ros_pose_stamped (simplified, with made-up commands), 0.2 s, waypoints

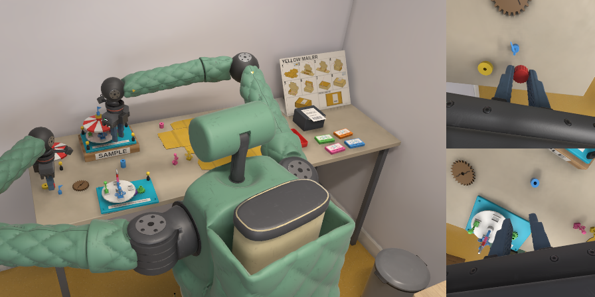R 738 72 191, -1 0 -100, 50 -87 0, 27. L 736 352 63, 0 0 -100, -96 26 0, 22. Camera -626 567 1155, 65 -49 -58, -56 -83 6
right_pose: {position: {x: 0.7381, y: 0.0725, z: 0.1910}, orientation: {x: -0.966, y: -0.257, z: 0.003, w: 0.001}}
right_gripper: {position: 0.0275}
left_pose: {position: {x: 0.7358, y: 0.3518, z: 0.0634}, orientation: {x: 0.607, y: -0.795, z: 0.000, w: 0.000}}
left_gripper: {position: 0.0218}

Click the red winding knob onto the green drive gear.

right_pose: {position: {x: 0.7701, y: 0.0588, z: 0.1903}, orientation: {x: -0.922, y: -0.388, z: 0.002, w: -0.001}}
left_pose: {position: {x: 0.7351, y: 0.2946, z: 0.0770}, orientation: {x: 0.607, y: -0.795, z: -0.001, w: 0.001}}
left_gripper: {position: 0.0000}
